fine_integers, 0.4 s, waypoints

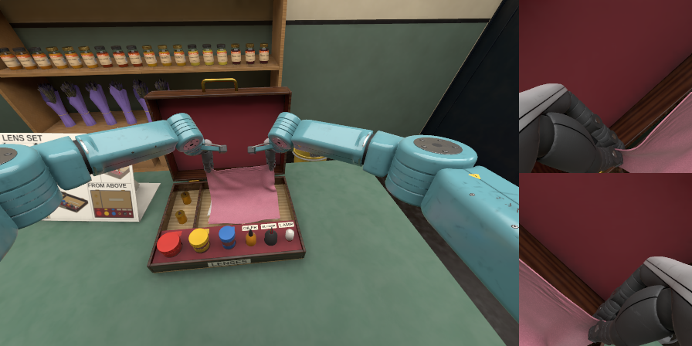R 657 -90 151, 0 0 -100, 100 1 0, 0, tips 13 39 125, 19 51 126, 4 49 124. L 653 120 159, 0 0 -100, -100 -1 0, 0, tips 15 -41 125, 23 -47 125, 5 -47 126. Base. Head -5 42. Camera 131 -7 594, 74 -6 -67, -9 -100 0
65673,-9023,15057,-22053,-22352,3,0,1318,3903,12541,1876,5064,12559,373,4898,12442,65317,11956,15915,22331,-22083,-80,0,1500,-4072,12467,2316,-4708,12465,483,-4678,12556,0,0,0,-860,7336

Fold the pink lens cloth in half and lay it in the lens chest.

65323,-8976,11833,-22085,-22362,-32,0,1676,6199,11577,1956,3413,11861,430,4443,12212,65016,11894,12643,22285,-22056,11,0,1704,-6073,11673,1968,-3543,11967,467,-4056,12232,-10,21,0,-838,7333
